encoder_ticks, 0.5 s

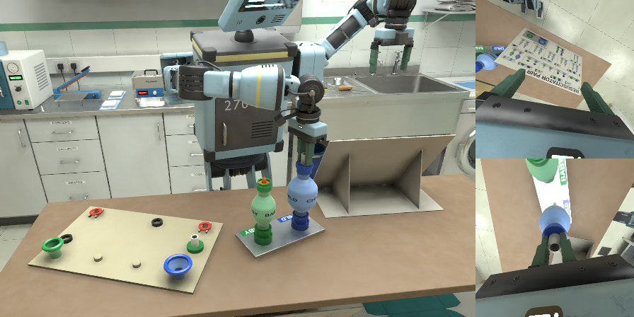R joints 111 4 -97 75 102 -86 -33, 474 36 249, 0 1 -100, -97 -23 -1, 21. L joints 7 130 22 104 133 -94 25, 337 391 462, 0 0 -100, 0 100 0, 110. Torso joints 505. Base. Camera 1298 -424 700, -86 27 -43, 30 95 -1
3315,2092,946,2901,3209,1065,1669,21,2131,3523,2302,3236,3558,974,2336,110,505,0,0,2048

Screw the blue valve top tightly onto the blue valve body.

3334,2087,890,2906,3240,1111,2421,0,2135,3524,2304,3231,3559,970,2334,110,503,0,0,2048
